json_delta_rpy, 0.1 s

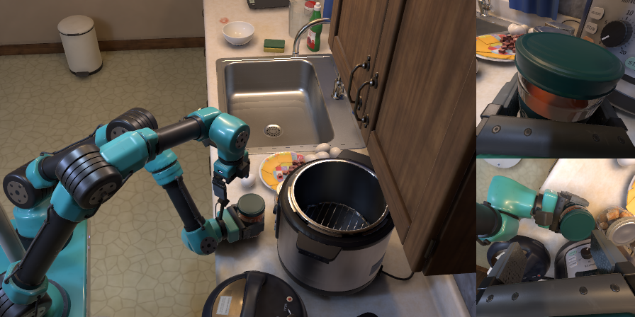R 624 -37 226, 0 0 -100, 74 67 0, 94. L 690 -31 52, 97 25 -3, 25 -97 1, 83. Camera 450 -1009 1291, 14 70 -70, 98 -20 0

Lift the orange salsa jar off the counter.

{"left": {"rotation": {"roll": -0.4, "pitch": 0.1, "yaw": 0.0}, "grip": 0.77}}
